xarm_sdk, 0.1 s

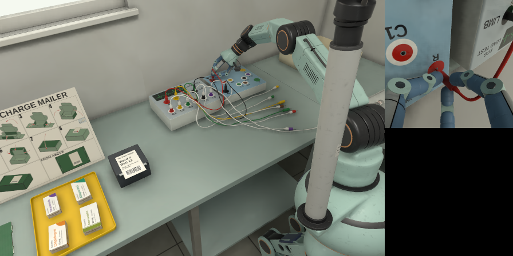R 716 -13 94, 33 60 -73, 46 57 68, 12, tips 0 -18 147, 11 3 145, -11 4 144. Base. Camera -297 667 785, 67 -35 -65, -51 -86 -6
arm.set_servo_cartesian([716.0, -12.5, 93.6, 137.0, -5.4, 145.8])
arm.set_gripper_position(69)
arm.move_thumb(0.0, -17.8, 146.8)
arm.move_index(11.4, 3.2, 144.7)
arm.move_middle(-11.1, 3.6, 144.3)
base.move(0.0, 0.0, 0.0)

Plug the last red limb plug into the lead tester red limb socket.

arm.set_servo_cartesian([716.0, -12.5, 85.5, 137.1, -5.5, 145.8])
arm.set_gripper_position(2)
arm.move_thumb(0.0, -18.2, 147.3)
arm.move_index(-3.3, 0.5, 137.4)
arm.move_middle(2.5, 1.0, 137.4)
base.move(0.0, 0.1, 0.0)
